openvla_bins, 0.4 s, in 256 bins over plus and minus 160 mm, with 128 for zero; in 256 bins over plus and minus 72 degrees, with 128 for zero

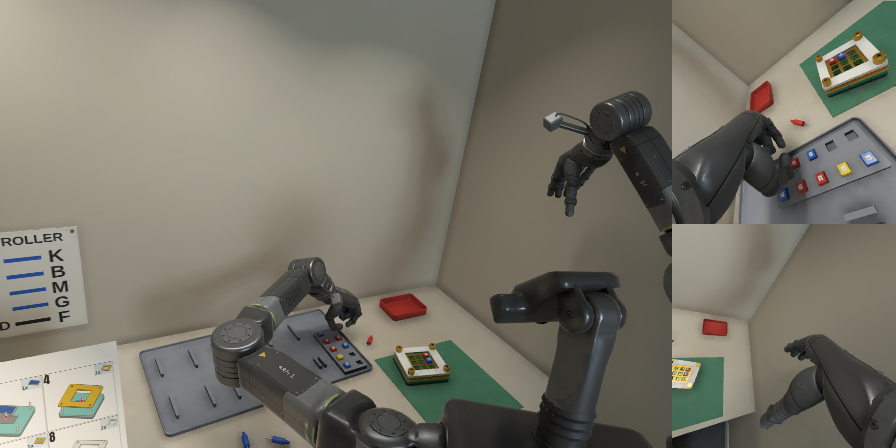R 465 -48 1008, -10 91 40, 14 -38 91, 96, tips 15 -12 123, 21 106 124, 4 106 125, -13 107 122, -28 104 102. L 19 273 1280, -4 90 43, -83 21 -51, 1, tips 17 -35 106, 18 -59 108, 6 -43 74, -10 -40 66, -22 -39 60. Base. Camera 1599, 10 -91 -39

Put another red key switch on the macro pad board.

128 128 128 128 128 128 255 128 128 128 128 128 128 128 128 128 128 128 128 128 128 128 123 132 132 128 127 128 3 128 128 128 128 128 128 128 128 128 128 128 128 128 128 128 128 128 128
